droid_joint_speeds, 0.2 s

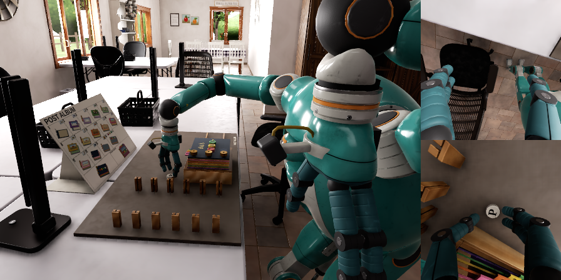R joints 81 80 -62 109 -95 81 -69, 482 -305 787, 1 -2 -100, 48 -88 2, 39, tips 0 -29 145, 12 27 147, -12 28 147. L joints 86 130 -42 120 -55 97 -66, 319 424 1053, 0 0 -100, 0 -100 0, 126, tips 0 75 145, 12 -74 147, -12 -74 147. Torso joints 391. Base. Camera 488 671 1275, -15 -92 -35, -99 15 1

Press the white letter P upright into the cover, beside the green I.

[-0.01, -0.02, -0.01, -0.03, -0.01, 0.00, 0.00, 0.69, 0.000, 0.000, 0.000, 0.000, 0.000, 0.000, 0.000, 0.000, 0.000, 0.00, 0.00, 0.00, 0.00, 0.00, 0.00, 0.00, 0.00, 0.000, 0.000, 0.000, 0.000, 0.000, 0.000, 0.000, 0.000, 0.000, 0.000, 0.000, 0.000, 0.00]
